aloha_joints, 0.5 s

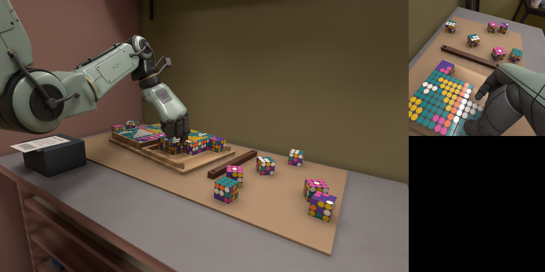R joints 2 16 95 -26 -104 116, 621 -109 82, 43 10 -90, -43 -85 -30, 29, tips 19 23 149, 20 90 150, 8 52 89, -13 48 80. Torso joints 714. Base. Camera -70 -377 296, 93 23 -28, 25 -97 4
[0.034, 0.284, 1.664, -0.462, -1.815, 2.019, 0.25, 0.019, 0.023, 0.149, 0.020, 0.090, 0.150, 0.008, 0.052, 0.089, -0.013, 0.048, 0.080, 0.714, 0.000, 0.000, 0.000]

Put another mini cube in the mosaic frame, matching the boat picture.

[0.153, 0.308, 1.673, -0.503, -1.771, 1.606, 0.25, 0.019, 0.023, 0.149, 0.020, 0.089, 0.150, 0.008, 0.053, 0.089, -0.013, 0.048, 0.080, 0.714, 0.000, 0.000, 0.000]
